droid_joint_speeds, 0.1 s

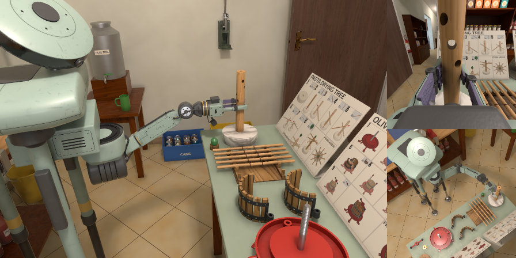R joints -95 62 70 110 -82 -27 13, 801 280 169, 98 -20 1, -20 -98 -1, 34. Torso joints 558. Base. Camera 302 -783 648, 22 86 -45, 96 -28 -5

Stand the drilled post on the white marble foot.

[0.01, 0.03, -0.02, -0.01, 0.00, -0.01, -0.03, 1.00, -0.014, 0.000, 0.000, 0.00]
